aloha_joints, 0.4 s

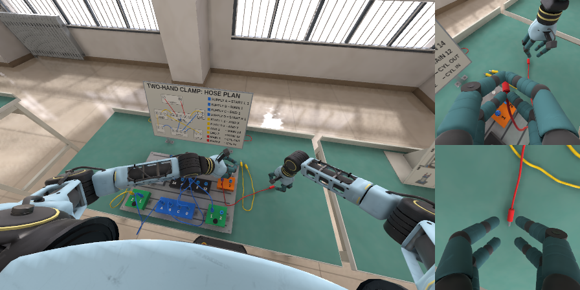R joints 50 42 -84 81 63 -65 4, 455 -233 61, -1 0 -100, 77 64 0, 22, tips 18 -19 131, 19 19 131, -19 19 131, -19 -19 131. L joints 29 45 -67 120 30 -40 109, 424 4 214, 44 -62 -64, -82 -58 0, 0, tips 18 2 130, 19 -7 132, -19 -8 133, -19 7 133. Torso joints 888. Base. Camera 126 13 767, 58 11 -81, 18 -98 0
[0.514, 0.790, -1.175, 2.089, 0.515, -0.695, 1.894, 0.00, 0.018, 0.002, 0.130, 0.019, -0.007, 0.132, -0.019, -0.008, 0.133, -0.019, 0.007, 0.133, 0.866, 0.741, -1.467, 1.417, 1.095, -1.134, 0.064, 0.20, 0.018, -0.019, 0.131, 0.019, 0.019, 0.131, -0.019, 0.019, 0.131, -0.019, -0.019, 0.131, 0.888, 0.000, 0.000, 0.000]

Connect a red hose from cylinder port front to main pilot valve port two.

[0.514, 0.790, -1.175, 2.090, 0.515, -0.695, 1.894, 0.00, 0.019, -0.030, 0.105, 0.019, 0.040, 0.086, -0.019, 0.039, 0.087, -0.019, -0.041, 0.085, 0.836, 0.687, -1.442, 1.270, 1.098, -1.083, 0.119, 0.20, 0.018, -0.019, 0.131, 0.019, 0.019, 0.131, -0.019, 0.019, 0.131, -0.019, -0.019, 0.131, 0.888, 0.000, 0.000, 0.000]
